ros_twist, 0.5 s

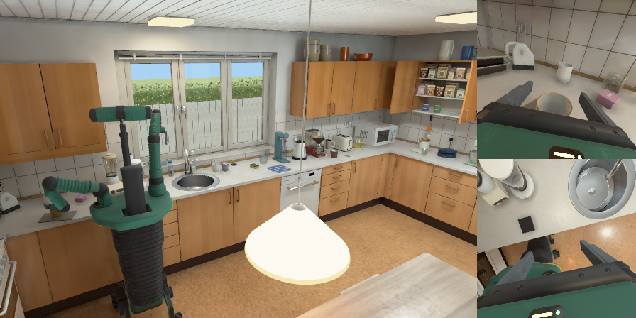R 376 -312 495, 0 0 -100, 0 -100 0, 110. L 429 527 114, 93 31 -20, 31 -95 -4, 110. Base. Camera -2155 267 1161, 84 -45 -30, -47 -88 -1

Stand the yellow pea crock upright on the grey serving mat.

right_twist: {linear: {x: 0.001, y: -0.001, z: 0.000}, angular: {x: 0.00, y: 0.00, z: 0.00}}
right_gripper: {position: 0.110}
left_twist: {linear: {x: -0.021, y: -0.009, z: 0.154}, angular: {x: -0.07, y: 0.59, z: -0.05}}
left_gripper: {position: 0.110}
cmd_vel: {linear: {x: 0.000, y: 0.000}, angular: {z: 0.000}}
